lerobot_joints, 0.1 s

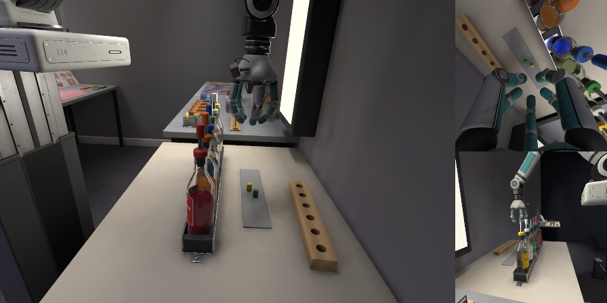R joints -8 36 107 0 38 -97, 571 76 245, -1 -1 -100, -27 96 0, 35, tips 0 -25 146, 25 -8 147, 15 20 146, -15 20 146, -24 -8 146. Torso joints 861. Base. Camera 625 -525 401, -17 91 -39, 98 20 4
{"j1.pos": -8.5, "j2.pos": 35.5, "j3.pos": 106.6, "j4.pos": -0.5, "j5.pos": 38.1, "j6.pos": -97.0, "grip.pos": 22, "thumb_x.pos": 0.0, "thumb_y.pos": -25.4, "thumb_z.pos": 146.0, "index_x.pos": 25.4, "index_y.pos": -8.3, "index_z.pos": 146.6, "middle_x.pos": 14.9, "middle_y.pos": 20.4, "middle_z.pos": 146.0, "ring_x.pos": -15.0, "ring_y.pos": 20.5, "ring_z.pos": 146.5, "little_x.pos": -23.8, "little_y.pos": -7.5, "little_z.pos": 146.4, "t1.pos": 861.1, "forward.pos": 0.0, "left.pos": 0.0, "turn_left.pos": 0.0}

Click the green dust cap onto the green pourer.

{"j1.pos": -8.6, "j2.pos": 43.3, "j3.pos": 101.6, "j4.pos": -0.4, "j5.pos": 34.8, "j6.pos": -103.4, "grip.pos": 22, "thumb_x.pos": 0.0, "thumb_y.pos": -25.6, "thumb_z.pos": 146.0, "index_x.pos": 25.5, "index_y.pos": -8.2, "index_z.pos": 146.6, "middle_x.pos": 15.2, "middle_y.pos": 20.5, "middle_z.pos": 145.8, "ring_x.pos": -15.2, "ring_y.pos": 20.8, "ring_z.pos": 146.5, "little_x.pos": -24.3, "little_y.pos": -8.4, "little_z.pos": 146.3, "t1.pos": 861.1, "forward.pos": 0.0, "left.pos": 0.0, "turn_left.pos": 0.0}
